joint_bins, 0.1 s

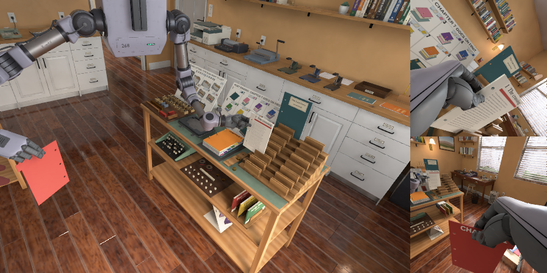R joints 5 65 81 117 -77 -41, 420 -480 307, -18 49 -85, 81 57 15, 0, tips 15 40 124, 21 52 126, 5 51 125, -12 43 55, -28 40 51. L joints -8 10 73 -95 -58 -151, 458 457 218, 93 36 -1, 36 -93 0, 0, tips 15 -42 124, 21 -54 125, 5 -54 125, -12 -41 57, -27 -39 52. Torso joints 628. Base. Camera 1247 -357 867, -68 46 -56, 51 86 8

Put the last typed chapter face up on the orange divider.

128 128 128 128 128 128 0 128 128 128 128 128 128 128 128 128 128 128 128 128 128 128 113 127 141 128 126 131 0 128 128 128 128 128 128 128 128 128 128 128 128 128 128 128 128 128 128 128
